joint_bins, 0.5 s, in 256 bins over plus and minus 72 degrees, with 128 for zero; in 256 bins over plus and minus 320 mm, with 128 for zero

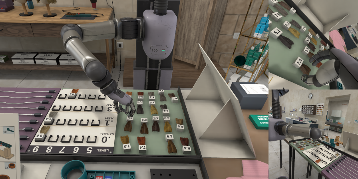R joints 99 66 75 103 -62 -55 -49, 473 -163 922, 0 -1 -100, 27 96 -1, 34, tips 13 16 104, 20 62 105, 5 63 105, -9 34 55. Torso joints 753. Base. Camera 1037 -125 1433, -82 0 -58, -1 100 1

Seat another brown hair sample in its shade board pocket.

127 126 127 129 129 129 124 107 128 128 128 128 128 128 128 128 128 128 128 128 128 128 128 128
